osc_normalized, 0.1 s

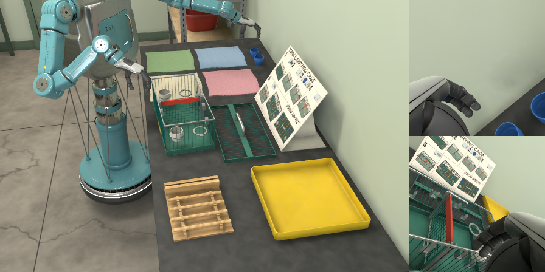R 419 -231 1009, 14 3 -99, 97 17 14, 57, tips 15 10 124, 21 83 126, 4 82 125. L 536 629 918, 15 14 -98, -72 -66 -21, 72, tips 15 -4 125, 21 -91 126, 4 -91 126. Base. Camera 1357 -1368 1855, -39 70 -60, 87 49 -1

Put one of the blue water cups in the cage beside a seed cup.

[0.000, 0.000, 0.000, 0.000, 0.000, 0.000, -0.20, 0.000, 0.000, 0.000, 0.000, 0.000, 0.000, 0.000, 0.000, 0.000, 0.032, 0.022, -0.070, 0.000, 0.000, 0.000, -0.43, 0.001, -0.006, 0.000, 0.000, 0.010, 0.000, 0.000, 0.012, 0.000, 0.000, 0.000, 0.000]
